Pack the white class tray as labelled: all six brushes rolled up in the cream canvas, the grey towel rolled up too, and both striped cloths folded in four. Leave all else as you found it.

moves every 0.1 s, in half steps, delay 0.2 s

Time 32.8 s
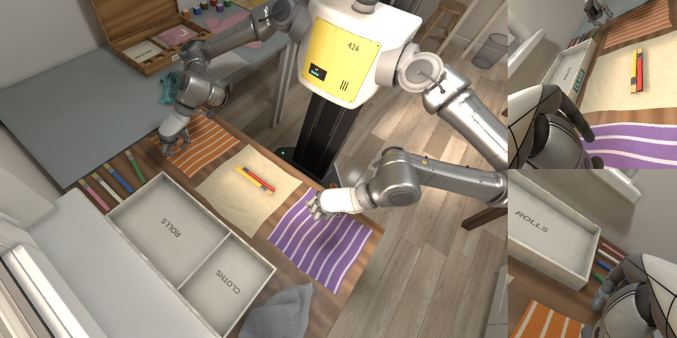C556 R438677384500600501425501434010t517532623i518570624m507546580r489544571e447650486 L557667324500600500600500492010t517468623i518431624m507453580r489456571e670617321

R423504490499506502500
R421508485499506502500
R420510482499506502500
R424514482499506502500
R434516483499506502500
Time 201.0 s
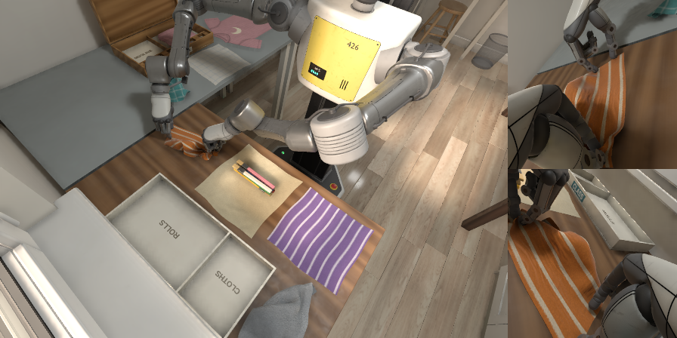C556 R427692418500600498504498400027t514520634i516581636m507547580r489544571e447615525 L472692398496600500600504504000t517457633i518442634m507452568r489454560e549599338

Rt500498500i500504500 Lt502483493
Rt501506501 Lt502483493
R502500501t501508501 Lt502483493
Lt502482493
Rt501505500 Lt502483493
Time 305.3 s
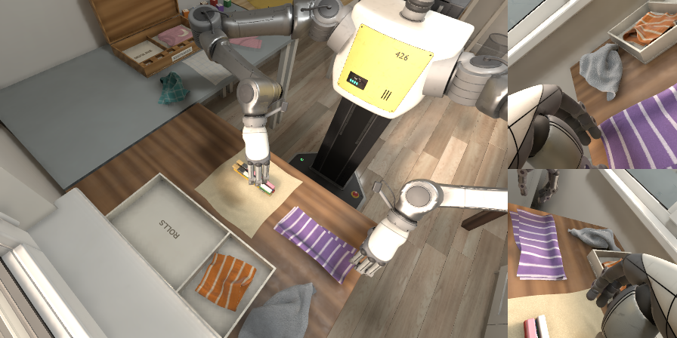C556 R511662356500600500509500400059t512513634i525588635m506589635r489589632e466610460 L582677298500600499556501583034t514474634i525424635m506424635r489423632e672582298

L509514511498476499500t500498500i500501500r500501500
L507514511498476499500t500493499i500503500m500502500
L508514509500478500500t500499500i500501500m500501500
L508514509500480500500i500499500
L506514508498482499500i500499500r500501500e470508495
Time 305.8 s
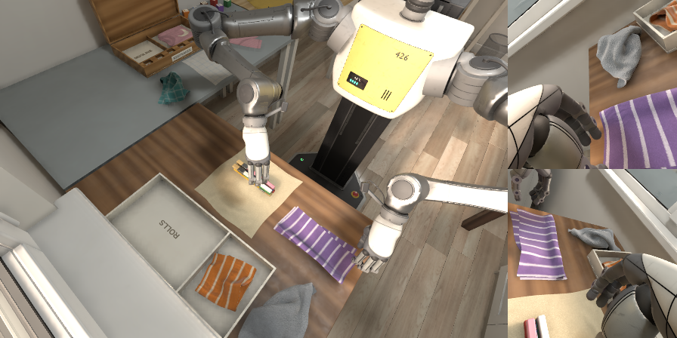C556 R511662356500600500509500400059t512513634i525588635m506589635r489589632e466610460 L584681300499600499535501594029t515471634i525426635m506425635r489424632e666587296

L506512508498482499500e472510495
L504512508500484500500e480514496
L504512508500486500500e482516496
L504512506498488499500m500501500e480510496
L505512504500490500500e486510498
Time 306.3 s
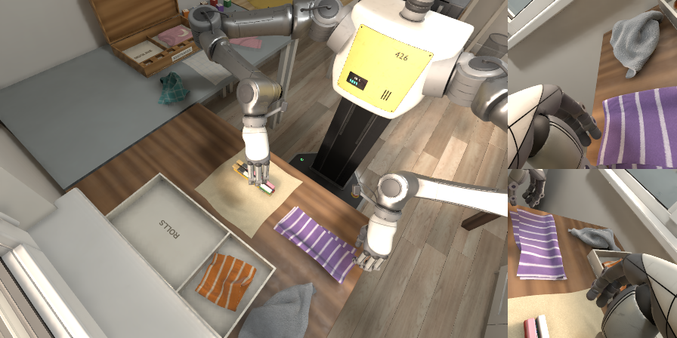C556 R511662356500600500509500400059t512513634i525588635m506589635r489589632e466610460 L585685302499600498519502598032t515473634i525425635m506425635r489425632e661591295

L503512505500492500500
L503512505500494500500
L503510503500496500500
L504510501500496500500
L502510501
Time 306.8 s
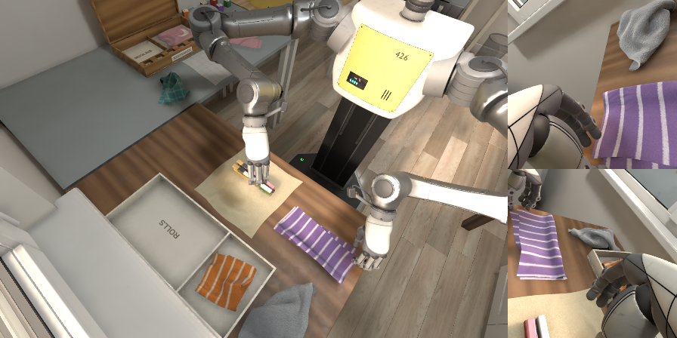C556 R511662356500600500509500400059t512513634i525588635m506589635r489589632e466610460 L586689303500600498512502599032t515473634i525425635m506426635r489425632e658594295

L499510502
L501508503
L501508503
L501506503
hold
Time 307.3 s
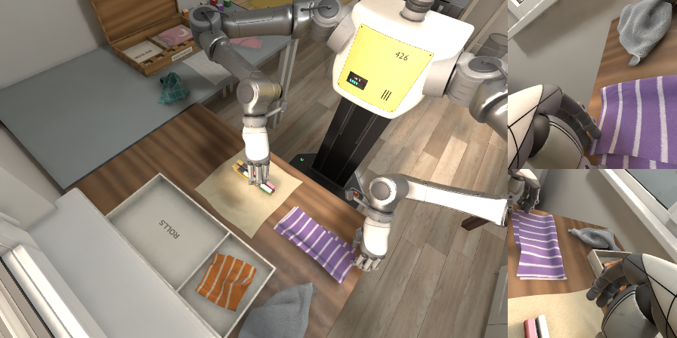C556 R511662356500600500509500400059t512513634i525588635m506589635r489589632e466610460 L586691302500600498511502599032t515473634i525425635m506426635r489425632e657596295

hold
L504502501500504500500t500499500m500501500r500502500
L506502502500508500500t500497500i500501500r500504500
L506502502498508499500t501489498i500505499m500503499r500505500
L508502502498508499500t502481495i499510498m500505498r500504500
L508502502500508500500t502481494i499511497m500506498r500503500
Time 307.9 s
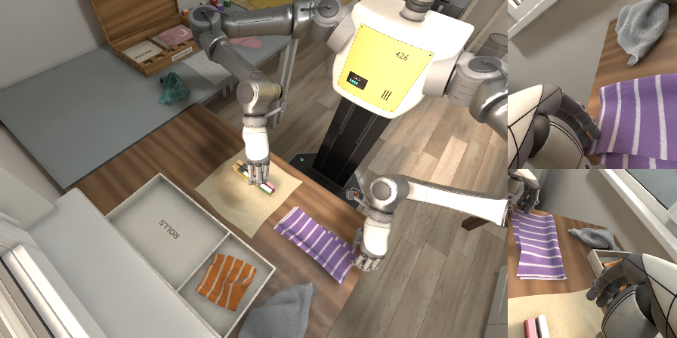C556 R511662356500600500509500400059t512513634i525588635m506589635r489589632e466610460 L586691303499600497515503599029t515471634i525425635m506427635r489427632e659596295

L506500502500508500500t500487496i499509498m500505499r500503500
L506500502500508500500t499494498m500504500r500503500
L506498502500508500500t499496499i500504500m500503500r500503500
L506498502500508500500t499495499i500505499m500503500r500503500
L506500502500508500500t499494499m500503500r500503500
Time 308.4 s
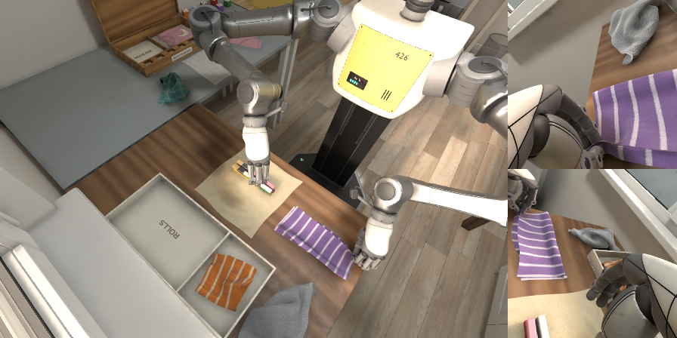C556 R511662356500600500509500400059t512513634i525588635m506589635r489589632e466610460 L588692303499600497522503597001t518453629i524436633m506434633r489433632e662596295

L506500502498508499500t499493498i499506498m500503500r500503500e504494499
L506500502498508499500t499493497i499507498m500503499r500503500e504494499
L506500502500508500500t499493497i499508498m500503499r500503500e506496502
L506500502499508502500t500493498
Lt500492497i499508498m500502500
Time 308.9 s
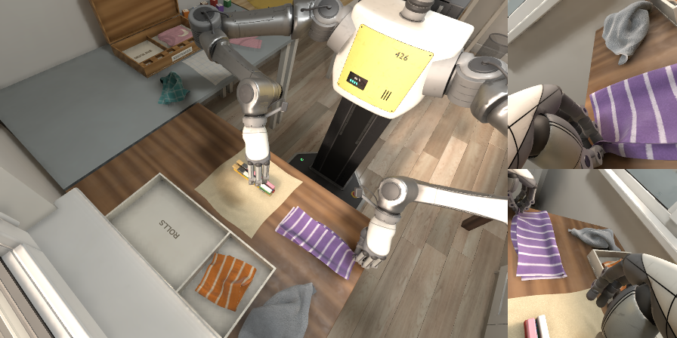C556 R511662356500600500509500400059t512513634i525588635m506589635r489589632e466610460 L589692303499600496530504595000t519452630i524436634m506438633r489438632e664595295

L502500501500502500500t500491497i499509497m500502500r500501500
Lt500492497i499509497r500501500
Lt500494498i499508498r500502500
L502500501t499495498
L502492501t499498500i499505499m500500501r500499500
